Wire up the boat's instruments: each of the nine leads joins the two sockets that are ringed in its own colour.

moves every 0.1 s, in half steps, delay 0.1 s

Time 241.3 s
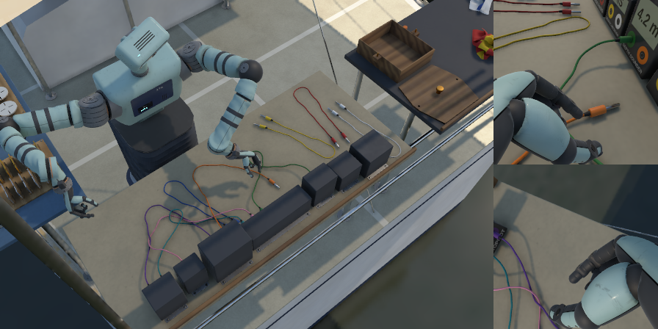C557 R355853433587550495456571445018t513518605i513561605m505537562e274824500 L496890490538572441433477430018t513482605i513439605m505464562e492815553

L534536517525494480500
L519522509515496487500
hold
hold
L501496504500500500500
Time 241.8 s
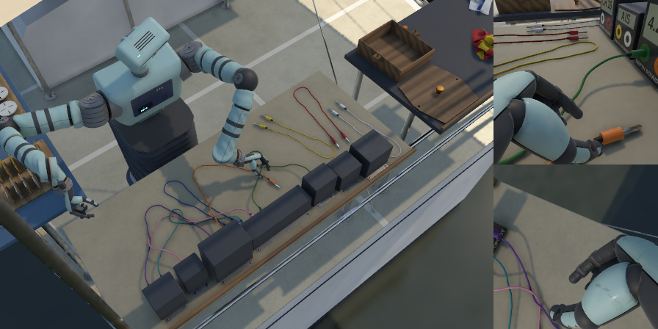C557 R355853432587550495456571445018t513518605i513561605m505537562e274824500 L504897494550574455434500425018t513482605i513439605m505464562e488819547

hold
L502500501t500496500i500502500
L510514493500502500500t500494500i500505500
L521528485500504500500t500494500
L523528487500504500500i500505500
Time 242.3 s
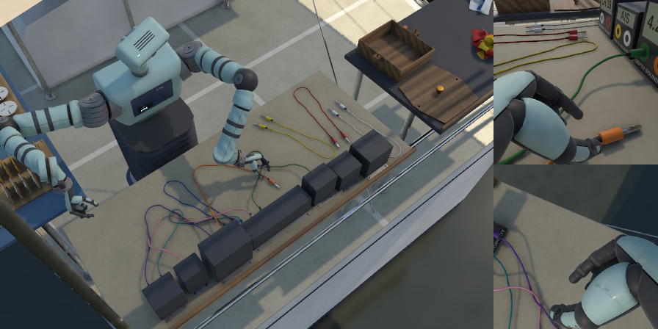C557 R355853433587550495456571445018t513518605i513561605m505537562e274824500 L505899494550574455433500425014t513479605i513441605m505464562e488820546

L519520488t500496499i500503499
L514516491500502500500t501492498i501507498m500500498
L510514493t500500499i500501500m500499500
L506508498t499502501i499499501m500500501
L502500501t499502501i499497501m500500501
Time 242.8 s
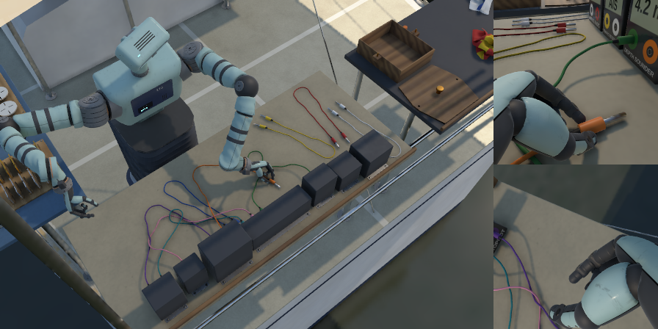C557 R355853433587550495456571445018t513518605i513561605m505537562e274824500 L510905490549574455432501427004t513472604i514448604m505463561e488827545

Lt499497499i500502499m500500499
Lt500492498i501508498m500500497
Lt500490497i501510497
Li501508498m500500497
Lm500500497
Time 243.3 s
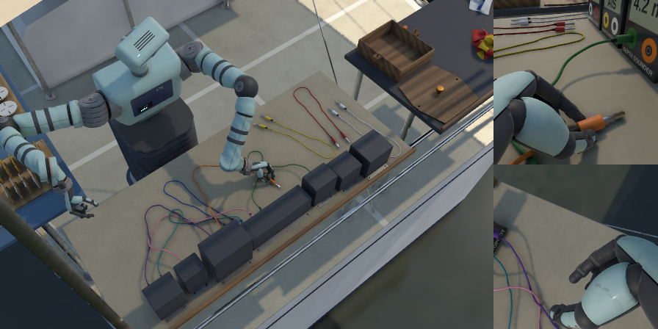C557 R355853432587550495456571445018t513518605i513561605m505537562e274824500 L510906489549574454432500427002t514471604i513449604m505463560e488827545

hold
Lm500500497
hold
L501496502
L501482502i501508498m500500498
L501462504498500501500t500493498i501506498m500500498
L505440509492502507500t500497499i501503499
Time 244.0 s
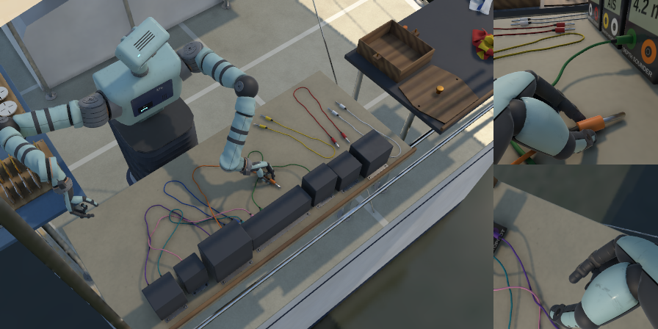C557 R355853432587550495456571445018t513518605i513561605m505537562e274824500 L510904489549574454432500427002t514471604i513449605m505463555e488826545

L510426512483504514500i500502499
L517444520479504519500t500498500m500500501
L521468527475504522500
L526482530474506525500
L527490534474506525500t500497499m500500501
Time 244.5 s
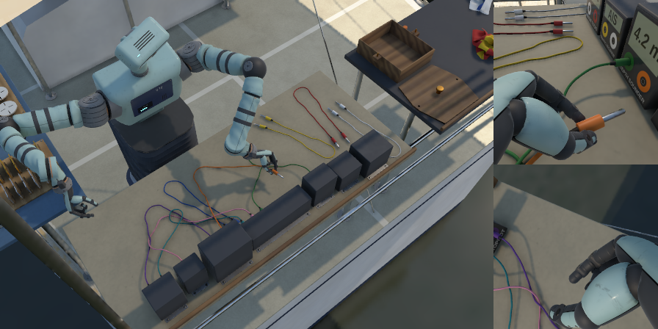C557 R355853433587550495456571445018t513518605i513561605m505537562e274824500 L513891493538572442431480431003t513472604i513448605m505463555e497816560

L530496535476506524500
L531500532476506524500m500500501
L533506525476506524500
L537512518476506524500
L540518509476508524500
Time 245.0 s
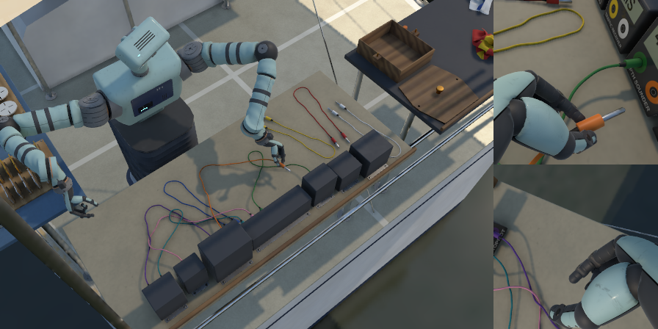C557 R355853433587550495456571445018t513518605i513561605m505537562e274824500 L521890500518563424436449443003t513471604i513448605m505463556e508820584

L544522499477508526500t501495499i501505499
L544528487479506525500t501494499i501506499m500499499
L542528474479506521500t500493498i501507498m500499498
L535516470487504512500t500492498i501508498
L523504472t500491497i501509497m500500498
